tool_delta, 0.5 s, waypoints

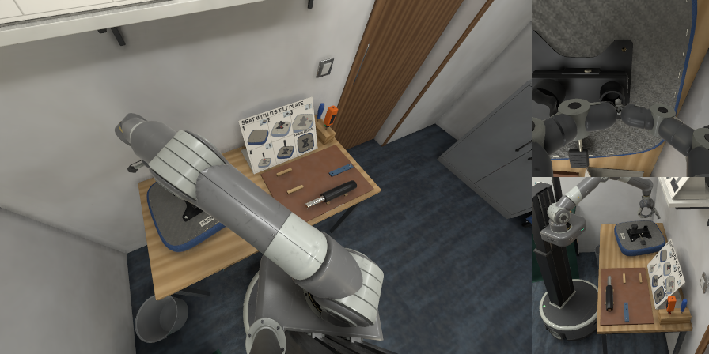R -404 721 469, -2 100 6, -57 -6 82, 3, tips 0 -15 158, 30 101 174, 0 11 160, -30 101 174. Base. Head 5 57. Camera 931, 0 84 54, 100 0 0

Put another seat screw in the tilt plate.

R532508579499501498497t500504497i500500500m500496498r500500500 B500500500
